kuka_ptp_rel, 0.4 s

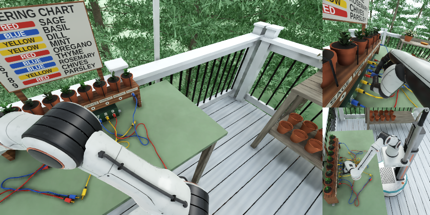R joints -42 39 82 -84 102 125, 659 248 127, 45 -18 -87, 0 -98 21, 0, tips 26 52 154, 27 79 157, 9 64 89, -14 62 79, -32 60 72. Torso joints 471. Base. Head -33 44. Camera 11 114 721, 61 -39 -69, -54 -84 0

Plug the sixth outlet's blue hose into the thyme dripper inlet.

PTP_REL {A1 0.95, A2 6.75, A3 -12.81, A4 -0.53, A5 8.20, A6 -10.45}
SET_thumb({thumb_x 0.3, thumb_y 1.7, thumb_z -0.9})
SET_index({index_x 0.1, index_y -1.3, index_z -1.3})
SET_middle({middle_x 0.0, middle_y -1.0, middle_z 0.1})
